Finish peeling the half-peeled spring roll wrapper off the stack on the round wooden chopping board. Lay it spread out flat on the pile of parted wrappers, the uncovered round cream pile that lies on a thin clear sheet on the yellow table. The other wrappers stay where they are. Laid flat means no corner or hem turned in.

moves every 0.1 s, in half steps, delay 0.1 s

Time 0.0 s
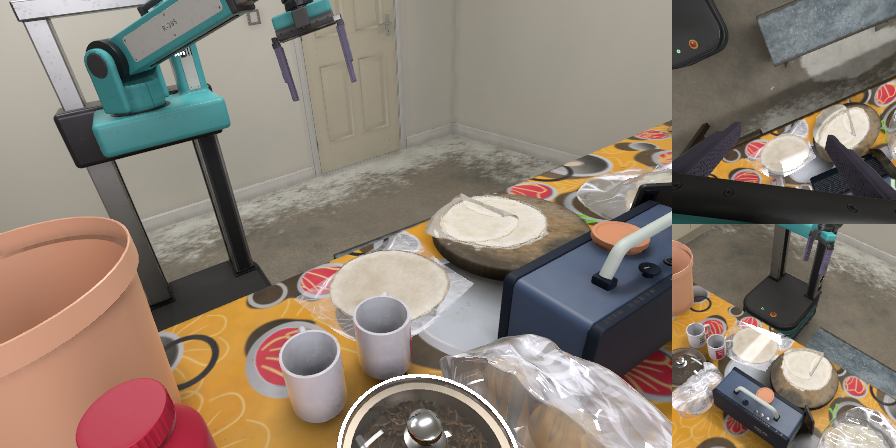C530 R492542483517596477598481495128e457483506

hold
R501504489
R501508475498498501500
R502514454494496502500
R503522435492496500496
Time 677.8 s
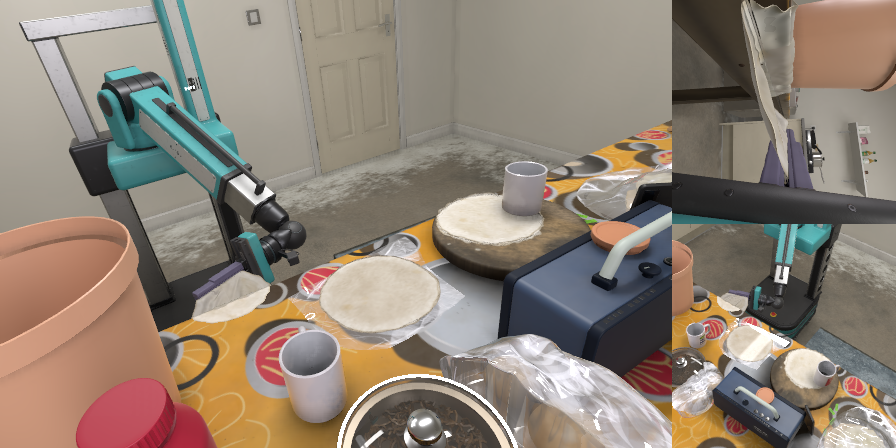C530 R414623410434501425486402511002e443608475

R497468505522498527500
R499470504520498528500
R499468504522498525500
R499468502522498525500
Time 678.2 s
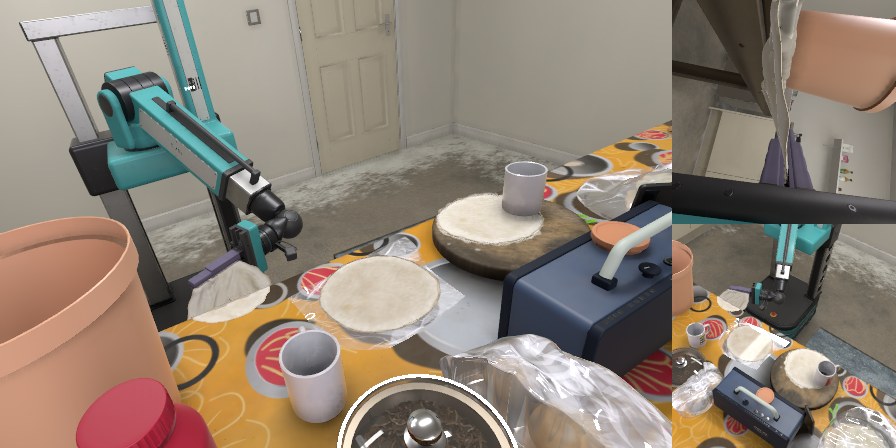C530 R413616411435501424505400494002e442602477

R499470502522498525500
R500472500522500527500
R501472498522500527500
R503472495520502526500
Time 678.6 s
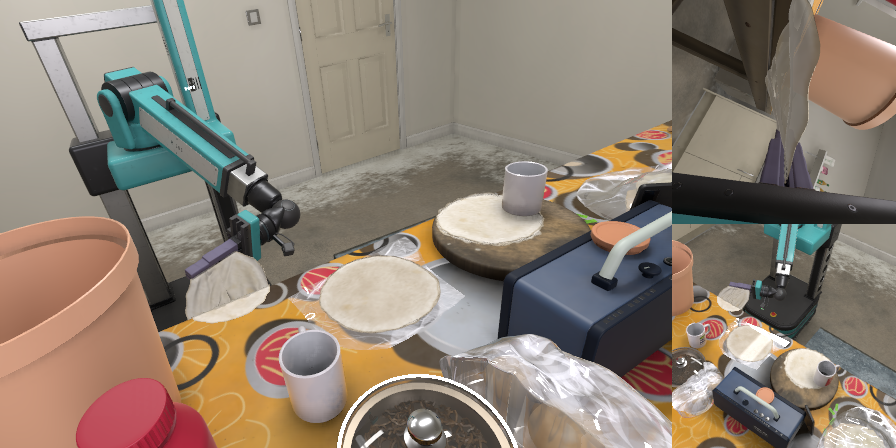C530 R413609412435502424523405478002e441596478

R503472495520502526500
R505472495522502525500
R504472493522504527500
R506472490522504525500
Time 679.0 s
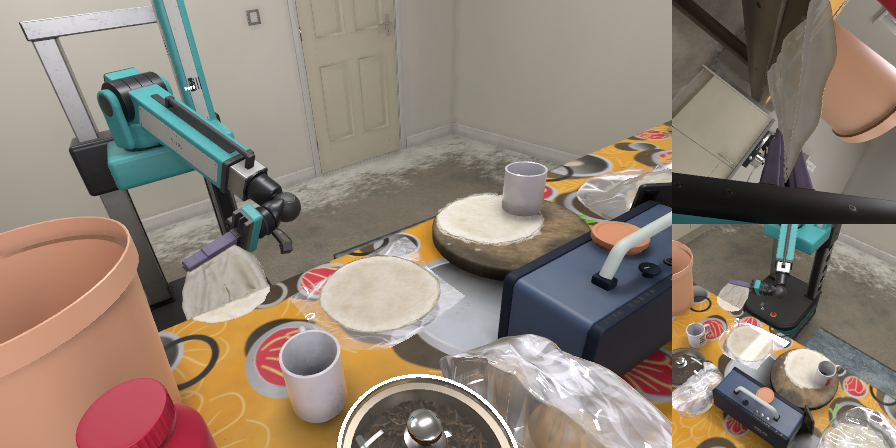C530 R414604411434502425539416463002e442591476

R507472490522504525500
R507474490521504523500
R507478490520504521500
R504486493513504515500
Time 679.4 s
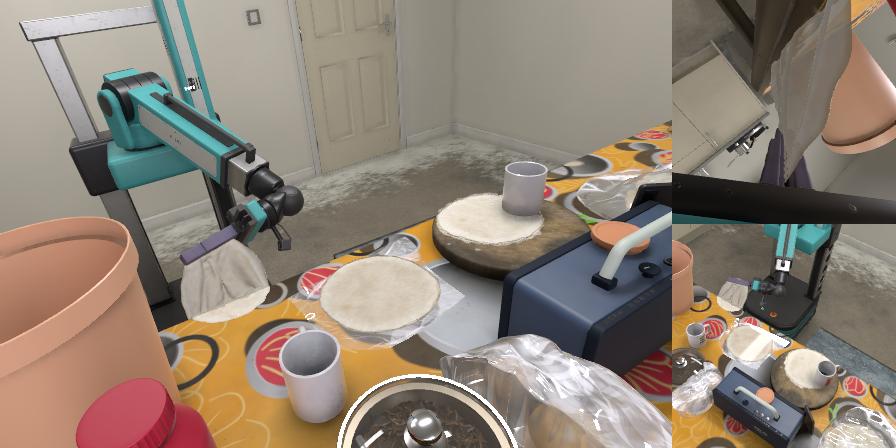C530 R415598409431502428551431449002e445587473

hold
hold
hold
hold
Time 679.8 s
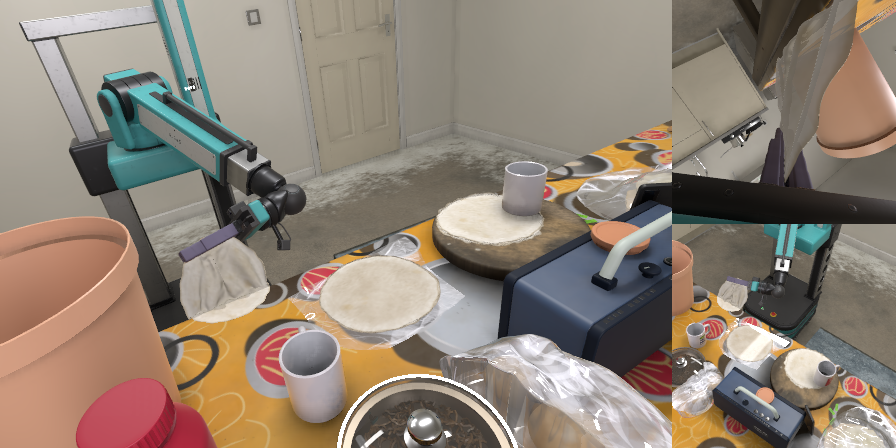C530 R416596408430501429555437445002e446586471

R505492495508502508500
R507484490516504514500
R509480487519504517500
R506482486519504517500
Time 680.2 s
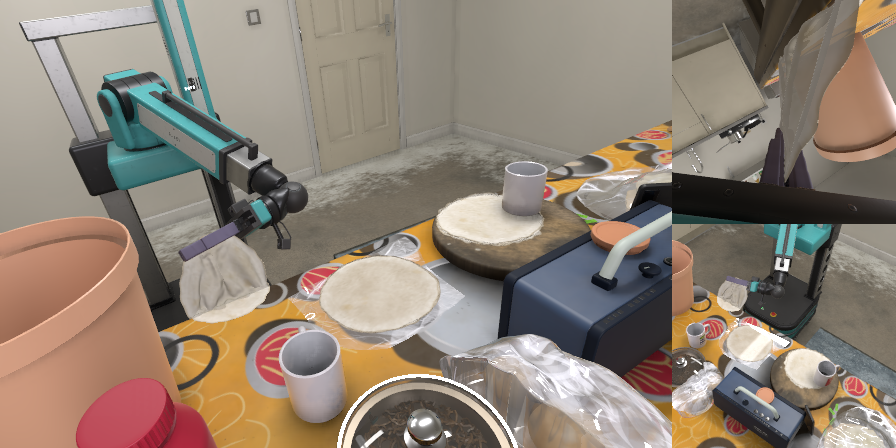C530 R417594406428502430557445439002e448584469

R506484486517504518500
R508484485517504518500
R510484483517504516500
R512486482516504514500
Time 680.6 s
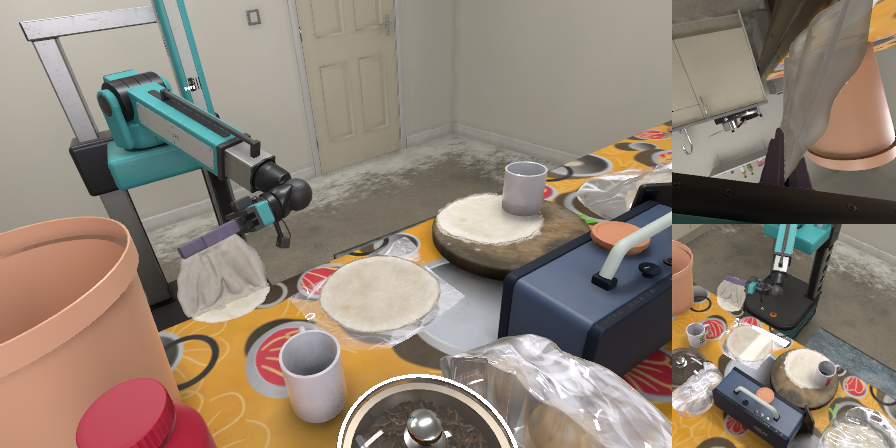C530 R418591403426502433561461431002e451581465

R511486480514504515500
R511486480514504515500
R512488478514504513500
R512490478514504513500
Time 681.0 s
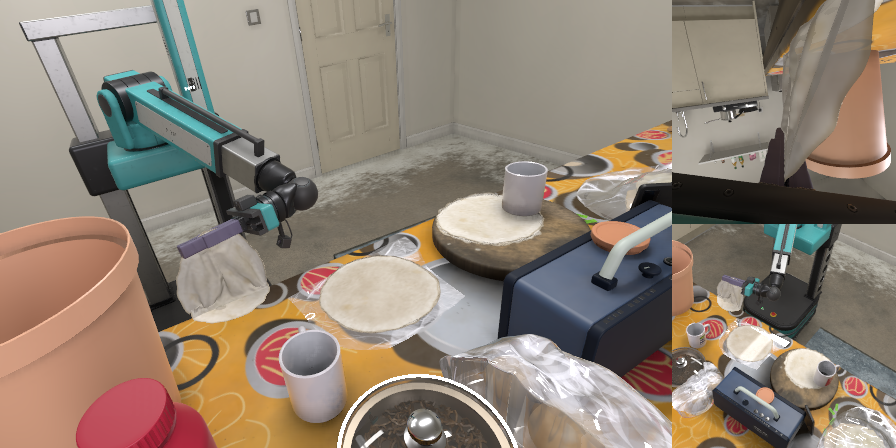C530 R421588399424502435562475426002e455579460

R512490478514504513500
R514490475513502511500
R514492475513502509500
R512494476511504509500
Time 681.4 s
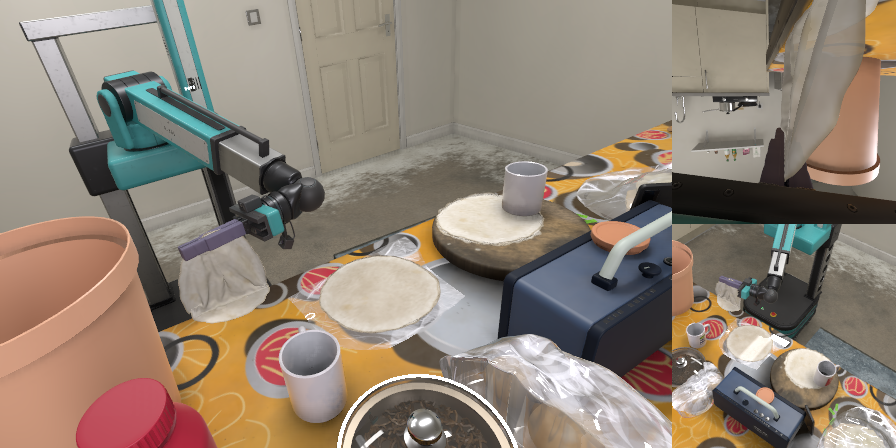C530 R423586394422502438562488422002e459578454

R508496485
hold
hold
hold
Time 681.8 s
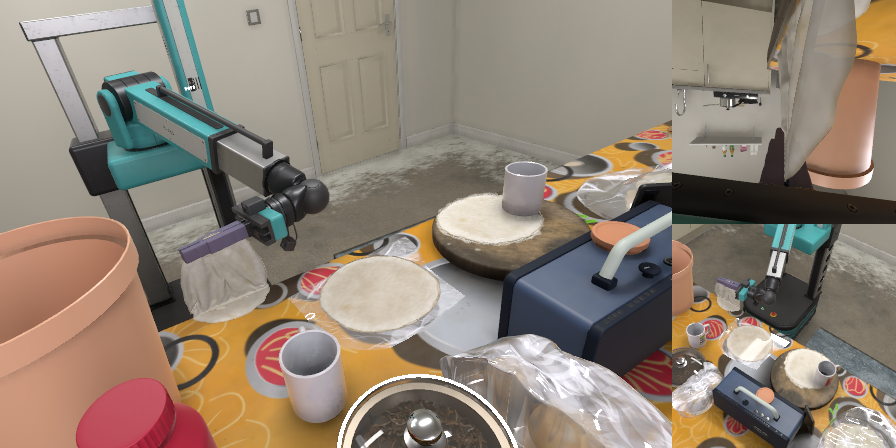C530 R425585392421502439561493421002e462577450

R500500500502500499500
hold
hold
hold
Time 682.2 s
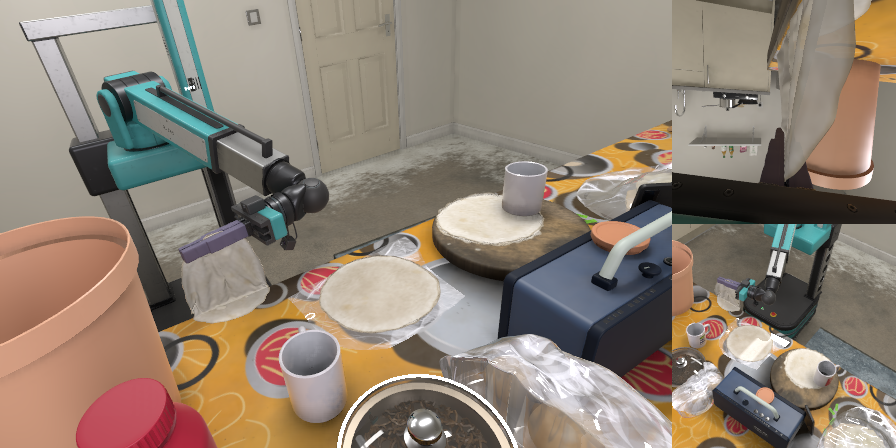C530 R425585392421502439561493421002e462577450

R504494493503502503500
R507486488505502505500
R508482483505502505500
R508480483505502503500
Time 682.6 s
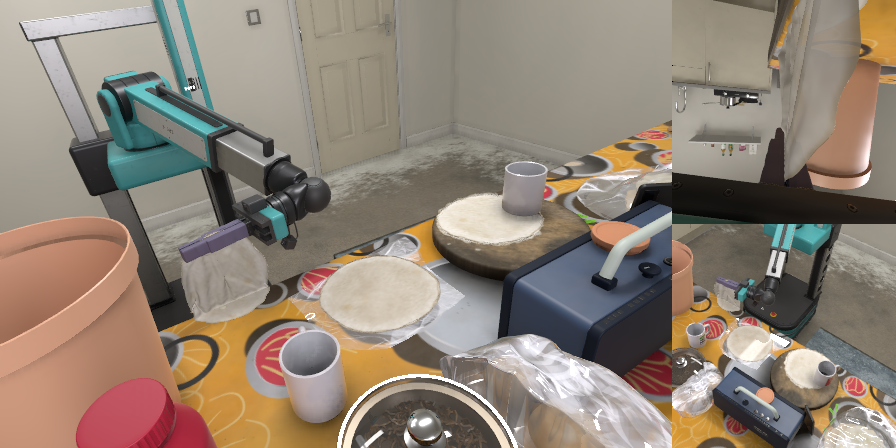C530 R426584390420502440560496420002e463576448

R508482485503502503500
R507482488503502503500
R507480488503502503500
R506478486
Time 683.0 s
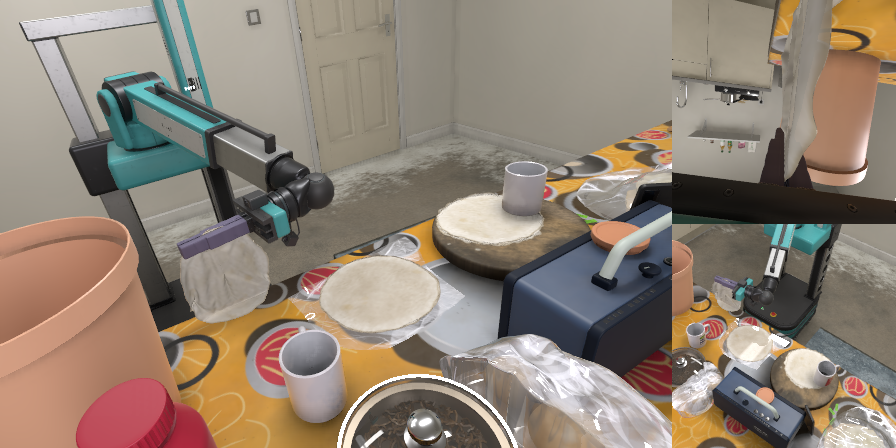C530 R427580387419502441559499419002e465573445

R506480486
R507480488500502500500
R507480488
R507478488
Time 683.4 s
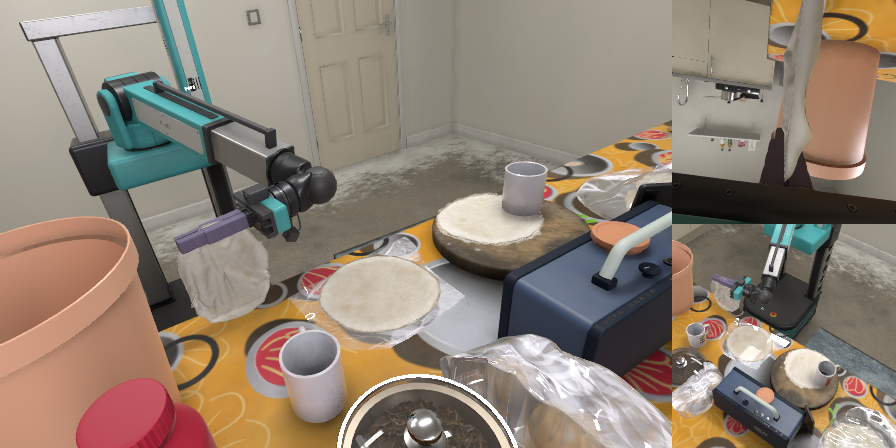C530 R429575385418502442558500418002e467569441

R506478490
R504478491
R504478493501502502500
R503476495
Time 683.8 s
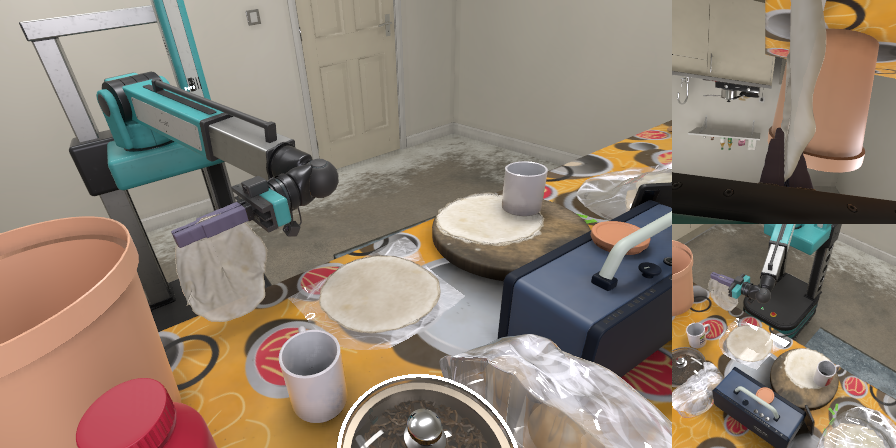C530 R430571382418502442558500418002e468565439

R501474498
R500474500
R499474502500502500500
R499472502
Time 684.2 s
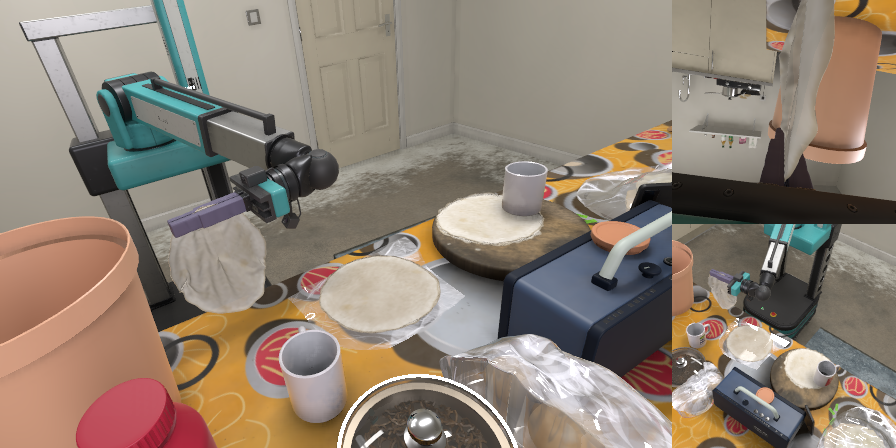C530 R430566382418502443557500418002e469561438

R497470505
R497470505
R496470507500502500500
R496470507
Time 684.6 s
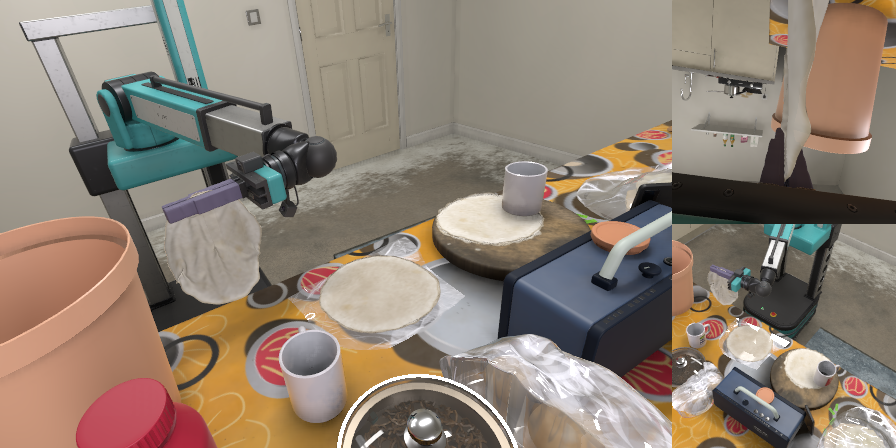C530 R429560383417502444556500417002e469556439

R497480505
hold
hold
hold
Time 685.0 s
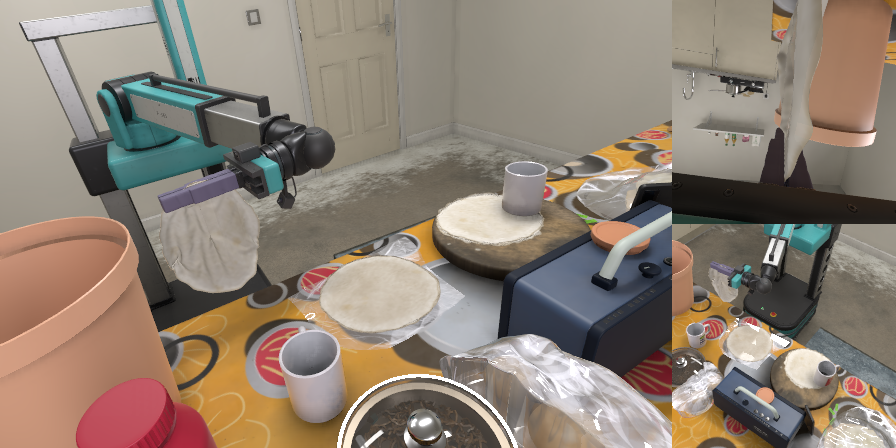C530 R429556384417502445555500417002e468552439

hold
hold
hold
hold
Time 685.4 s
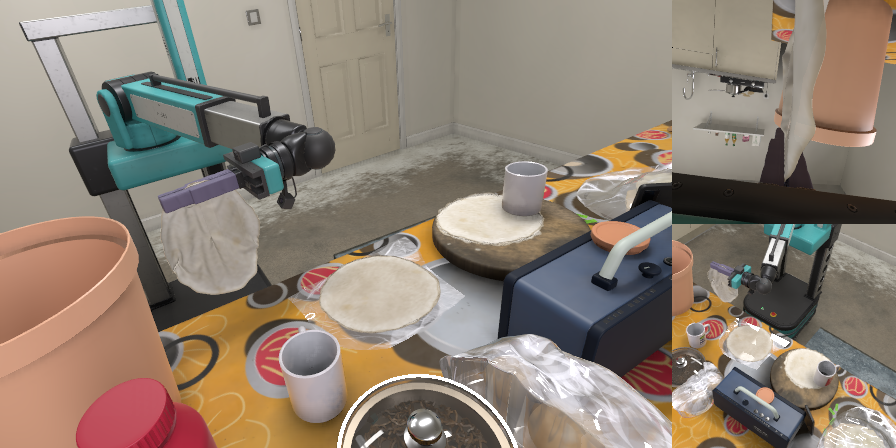C530 R429556384417502445555500417002e468553439

hold
hold
hold
hold
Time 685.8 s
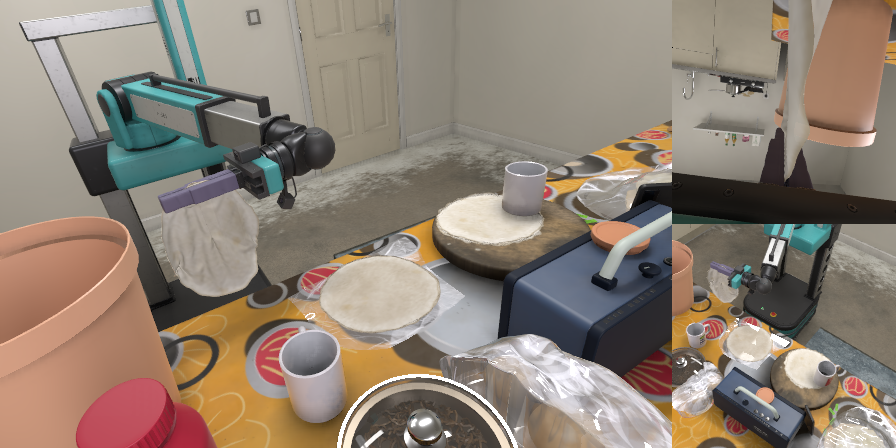C530 R429556384417502445555500417002e468553439

hold
hold
hold
hold
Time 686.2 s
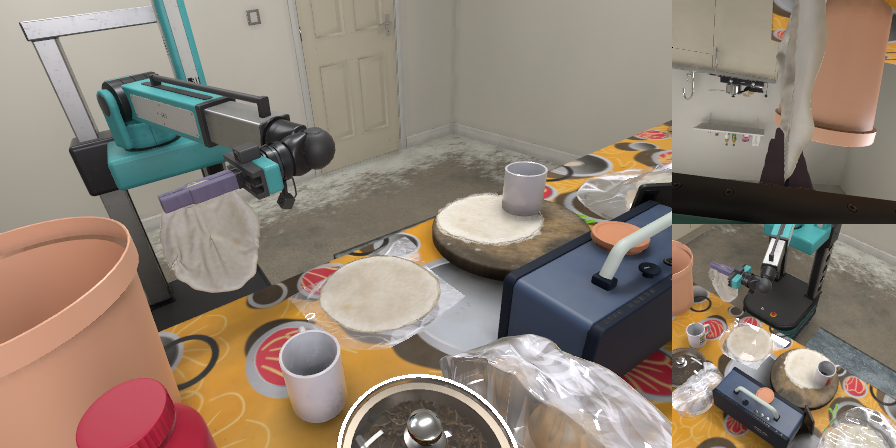C530 R429556384417502445555500417002e468553439

hold
hold
hold
hold
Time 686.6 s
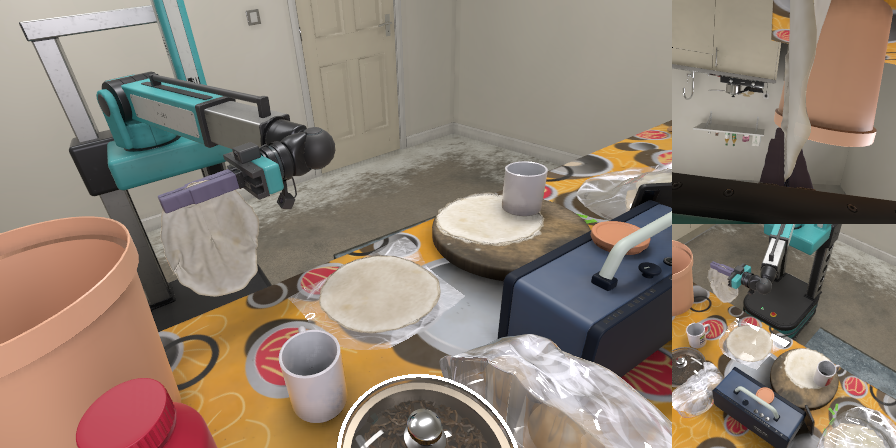C530 R429556384417502445555500417002e468553439

hold
hold
hold
hold
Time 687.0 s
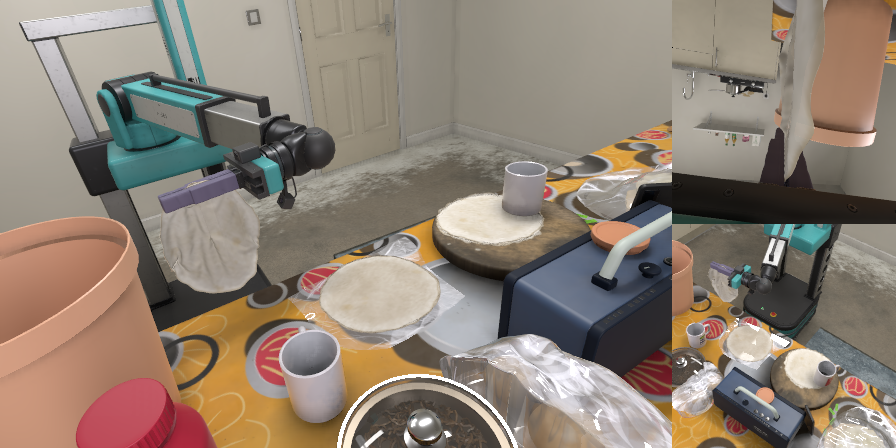C530 R429556384417502445555500417002e468553439

hold
hold
hold
hold
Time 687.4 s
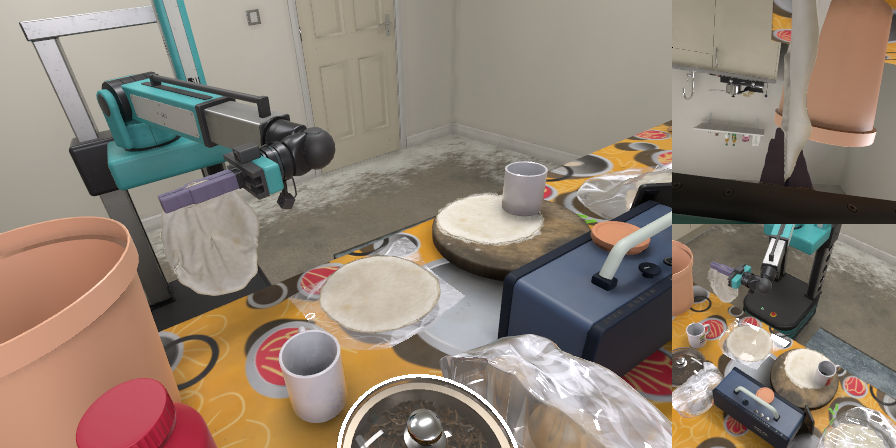C530 R429556384417502445555500417002e468553439

R512496497500490500500
R525494493500480500500
R531492491500474500500
R530492489500474500500
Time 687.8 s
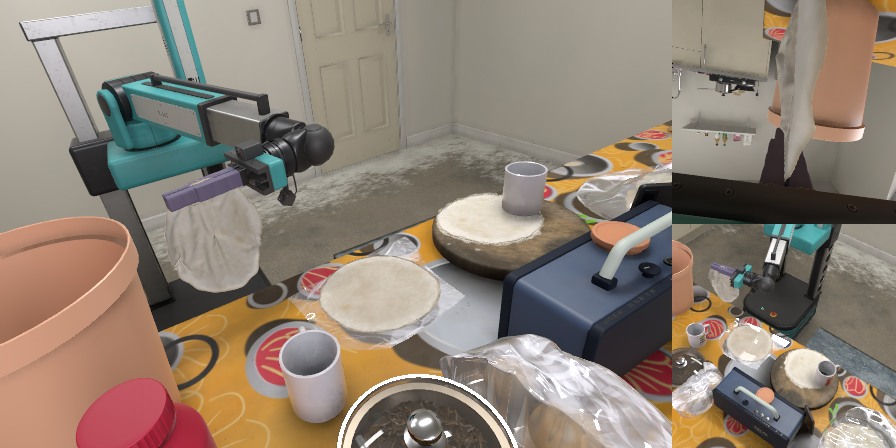C530 R432556383422502437563500422002e468552442

R528492490500474500500
R530492489501472502500
R532492489501472502500
R532492489500472500500
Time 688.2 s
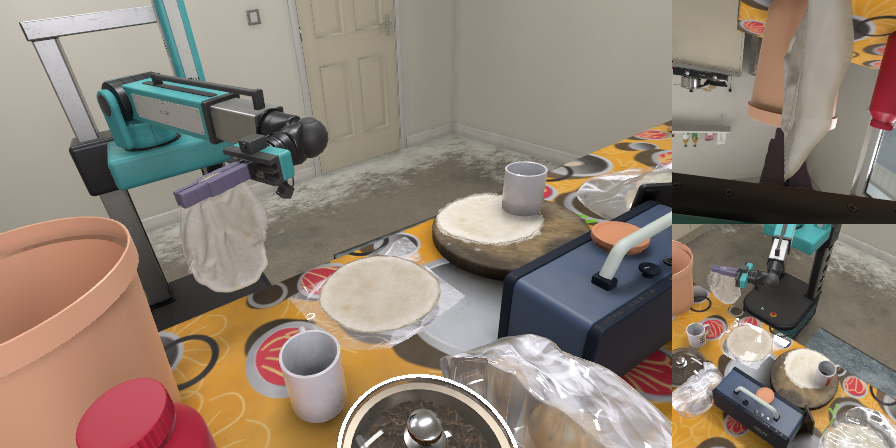C530 R438554381436502424576500435002e465551449

R530490488500470500500
R530490488500470500500
R530492488500470500500
R532492487500470500500
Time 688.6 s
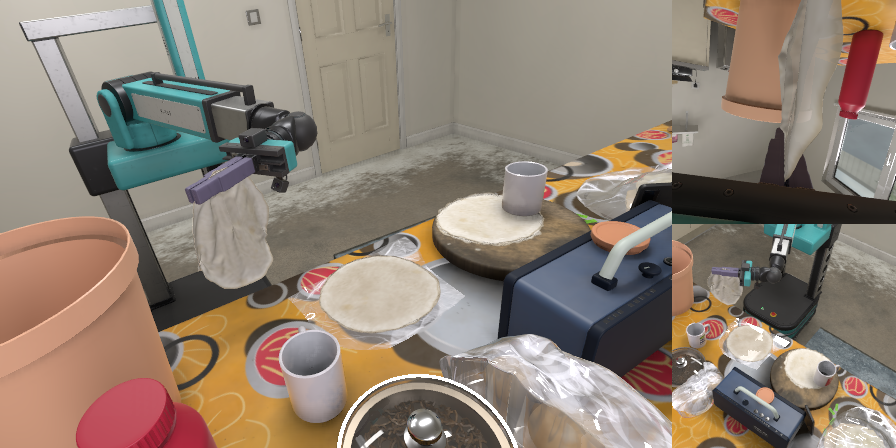C530 R445552378452502412588500452002e459549455

R532492487500470500500
R532492487500470500500
R532492487500470500500
R533492485500468500500
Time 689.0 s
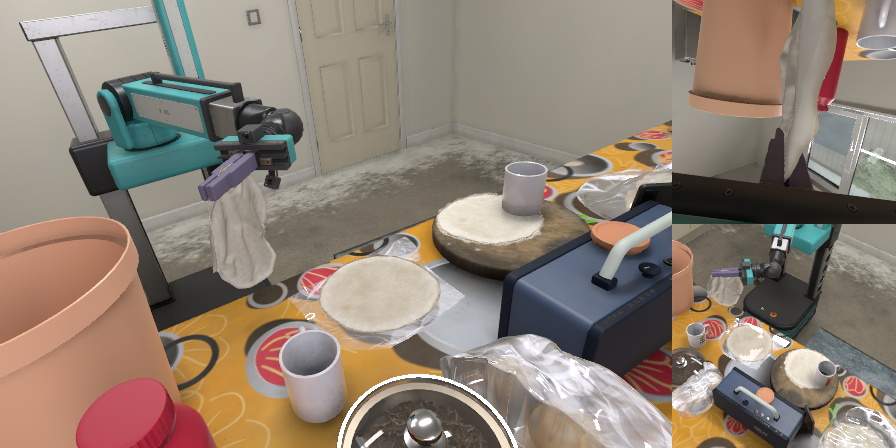C530 R451550376472502404596500472002e453548458

R533492485500468500500
R533492485500468500500
R533492485500466500500
R533492485500466500500
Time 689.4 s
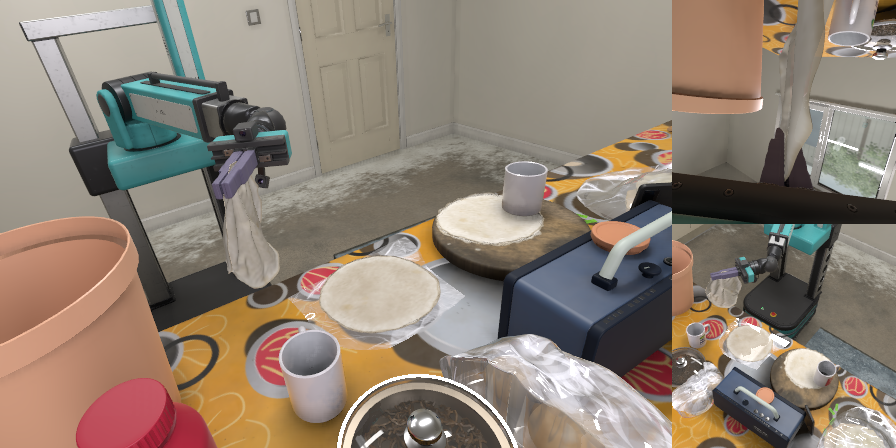C530 R458549372494502400600500494002e445546459

R533492485500466500500
R535492484500466500500
R533492483500466500500
R531492485500468500500
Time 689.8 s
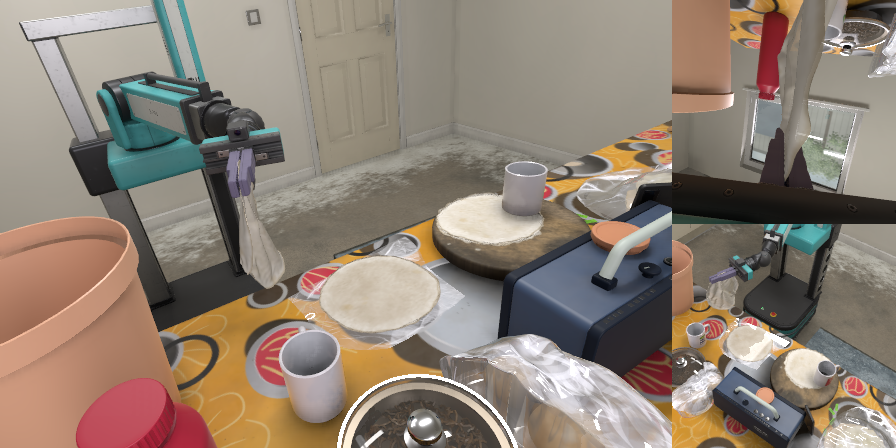C530 R464547369515502401599500515002e436545456

R520494490500478500500
hold
hold
hold
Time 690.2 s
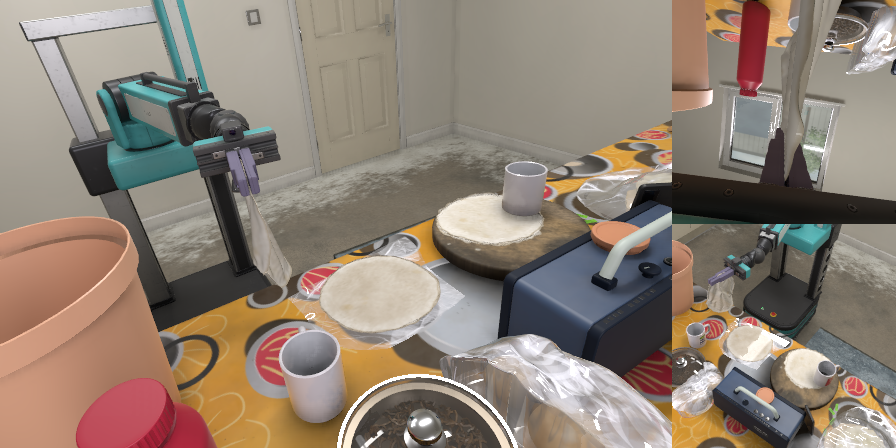C530 R469546367530502405595500530002e431544453

hold
hold
hold
hold
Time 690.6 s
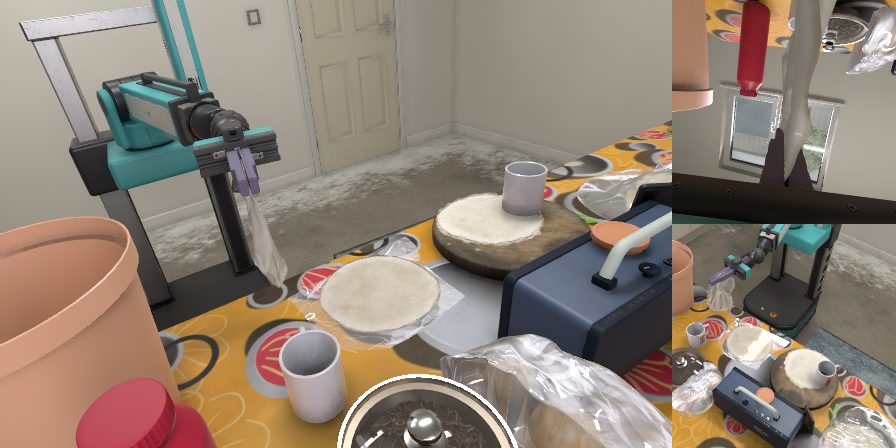C530 R469546367530502405595500530002e431544453

hold
hold
hold
hold
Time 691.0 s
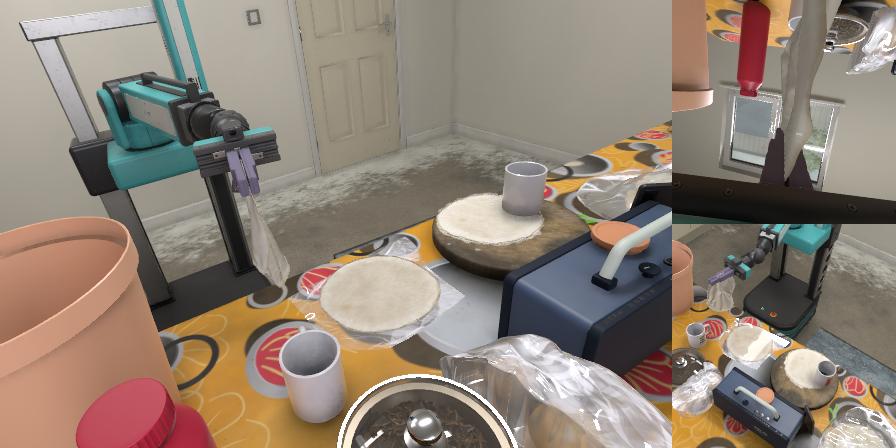C530 R469546367530502405595500530002e431544453

hold
hold
hold
hold
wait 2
